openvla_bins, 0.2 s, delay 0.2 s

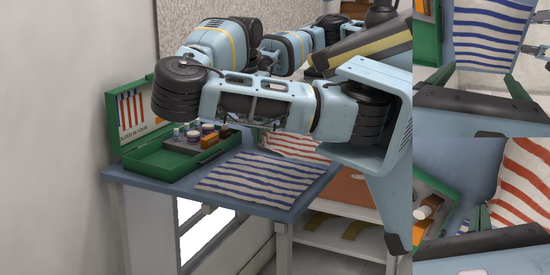R 140 5 1722, 5 92 38, 98 -12 16, 1. L 89 -37 1444, 4 93 38, 80 19 -57, 110. Base. Camera 668, -4 -93 -37

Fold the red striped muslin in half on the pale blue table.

128 128 128 128 128 128 83 128 128 128 128 128 128 255 128 128 128
